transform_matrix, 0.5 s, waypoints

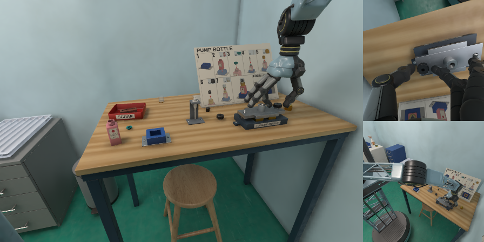R 628 589 75, 0 0 -100, -98 20 0, 39, tips 0 -33 176, 30 111 167, 0 30 178, -30 111 167. Base. Camera 183 -10 338, 9 89 -45, 99 -12 -4
matrix: -0.204 -0.979 0.000 0.628 -0.979 0.204 0.001 0.589 -0.001 0.000 -1.000 0.075; gripper: 0.039; thumb: 0.000 -0.033 0.176; index: 0.030 0.111 0.167; middle: 0.000 0.030 0.178; ring: -0.030 0.111 0.167
base: 0.000 0.000 0.000

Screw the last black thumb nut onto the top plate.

matrix: 0.119 -0.993 0.000 0.588 -0.993 -0.119 0.003 0.597 -0.003 0.000 -1.000 0.119; gripper: 0.038; thumb: 0.000 -0.032 0.176; index: 0.030 0.125 0.158; ring: -0.030 0.124 0.158
base: 0.000 0.000 -0.001
